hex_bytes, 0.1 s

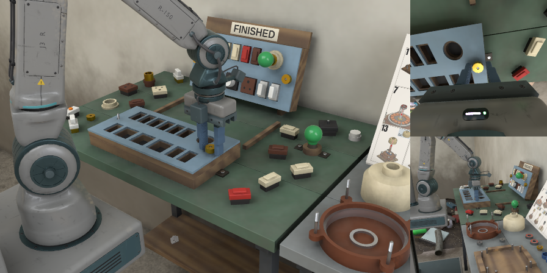R -7 503 901, 0 100 0, 74 0 -67, 35. Camera 565, -2 47 88, 100 4 0

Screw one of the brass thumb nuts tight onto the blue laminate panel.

8008008007FF7FE552AE5
